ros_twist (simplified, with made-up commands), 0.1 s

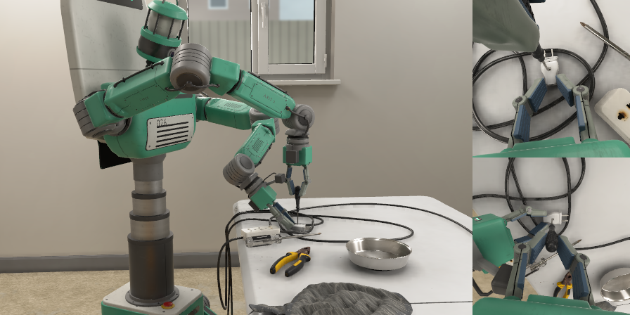R 582 -94 855, 0 0 -100, 99 -10 0, 16. L 559 -97 758, 68 14 -72, 20 -98 0, 17. Base. Camera 1001 -1444 1168, -41 90 -15, 91 41 -1

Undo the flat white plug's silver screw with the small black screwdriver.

right_twist: {linear: {x: 0.007, y: -0.002, z: 0.000}, angular: {x: 0.07, y: 0.01, z: 2.04}}
right_gripper: {position: 0.008}
left_twist: {linear: {x: 0.000, y: 0.000, z: 0.000}, angular: {x: 0.00, y: 0.00, z: 0.00}}
left_gripper: {position: 0.010}
cmd_vel: {linear: {x: 0.000, y: 0.000}, angular: {z: 0.00}}
